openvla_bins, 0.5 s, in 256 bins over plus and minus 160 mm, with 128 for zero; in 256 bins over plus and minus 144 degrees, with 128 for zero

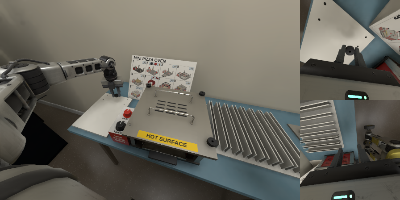R 370 122 207, -2 70 71, -23 69 -69, 43. L -216 -32 643, -1 74 68, 100 -5 7, 27. Base. Head 20 42. Camera 1345, 0 -74 -67

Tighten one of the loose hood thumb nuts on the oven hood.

54 119 162 127 93 95 100 161 148 57 128 94 97 0 128 128 128 128 128
